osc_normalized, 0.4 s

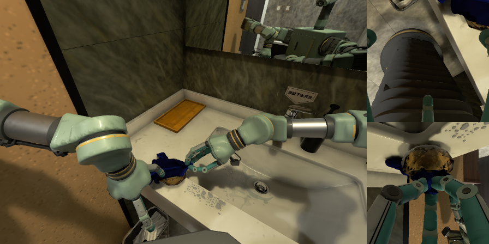R 454 -103 78, 14 78 -62, -80 46 39, 3, tips 0 -5 147, 9 7 147, -7 10 147. L 359 52 86, 12 -12 -99, 69 -71 17, 140, tips 0 78 147, 68 -39 147, -68 -39 146. Base. Head -10 36. Camera 112 -16 503, 79 -14 -59, -17 -98 0

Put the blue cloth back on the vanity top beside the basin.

[-0.005, -0.007, -0.005, 0.000, 0.000, 0.000, 0.29, 0.000, 0.000, 0.000, 0.000, 0.000, 0.000, 0.000, 0.000, 0.000, 0.000, 0.000, 0.000, 0.000, 0.000, 0.000, -0.97, 0.000, 0.000, 0.000, 0.000, 0.000, 0.000, 0.000, 0.000, 0.000, 0.000, 0.000, 0.000, 0.000, 0.000]
